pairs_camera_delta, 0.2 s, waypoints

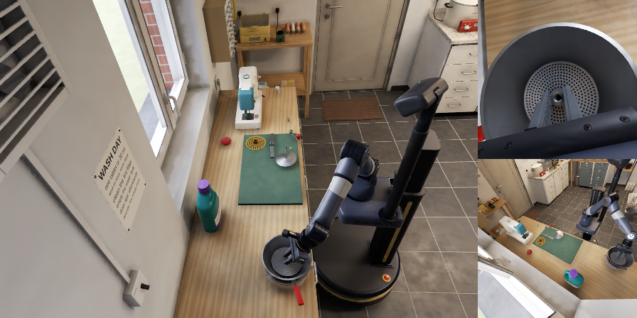R 200 418 1335, -40 65 64, 0 -71 71, 21. Base. Camera 1371, -10 -71 -70

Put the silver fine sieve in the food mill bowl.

position x=+2 y=+11 z=+11 rotation rx=-0.1 ry=+0.0 rz=+0.0 grip=-21
